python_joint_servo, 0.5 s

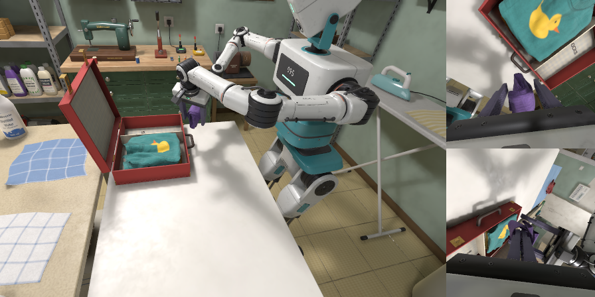R joints 92 75 -115 125 151 -4 171, 470 -120 173, 52 78 -34, -15 48 87, 4. L joints 93 5 -90 67 -72 77 117, 484 -98 154, -12 -33 -94, 83 -55 9, 72. Torso joints 345. Base. Camera 618 729 681, -24 -74 -63, -96 26 7
right.servo_j([1.598, 1.302, -2.001, 2.185, 2.636, -0.064, 2.989])
right.gripper.move(0.004)
left.servo_j([1.630, 0.080, -1.573, 1.177, -1.250, 1.352, 2.040])
left.gripper.move(0.072)
torso.move(0.345)
base.move(0.000, 0.000, 0.000)

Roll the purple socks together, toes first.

right.gripper.move(0.000)
left.servo_j([1.630, 0.081, -1.573, 1.179, -1.251, 1.351, 2.041])
left.gripper.move(0.065)
